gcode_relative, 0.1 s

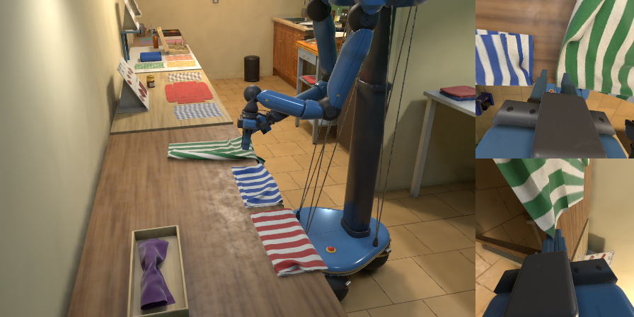R 452 -154 824, 89 0 -46, 46 0 89, 5. L 513 115 875, 16 5 -99, -10 -99 -6, 30. Base. Camera 846 1639 1540, -18 -89 -42, -98 20 -2

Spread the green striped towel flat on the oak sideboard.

T1 G91 G1 X0.0 Y0.0 Z0.0 A0.0 B0.0 C0.0 S0.1
T2 G91 G1 X-17.9 Y-1.5 Z5.1 A-0.6 B-0.4 C-0.1 S30.3
